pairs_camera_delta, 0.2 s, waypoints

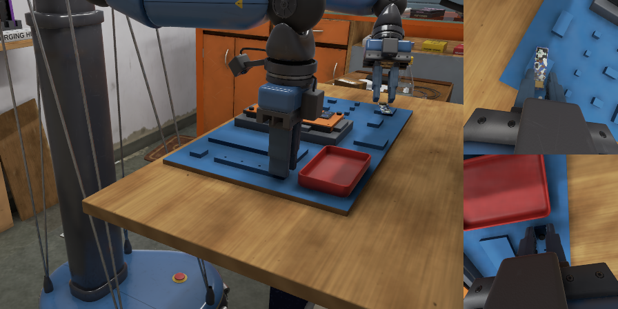R 75 13 633, -2 91 40, -50 34 -80, 18. L 333 -129 946, -13 97 -20, -98 -9 17, 21. Base. Camera 296, 2 -91 -40

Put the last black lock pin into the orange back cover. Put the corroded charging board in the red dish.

R: position x=+0 y=+0 z=+0 rotation rx=+0.0 ry=+0.0 rz=-0.1 grip=-18 | L: position x=+0 y=+0 z=+0 rotation rx=+0.0 ry=+0.0 rz=-0.1 grip=-12 | base forward=+0 left=+0 turn_left=+0.0
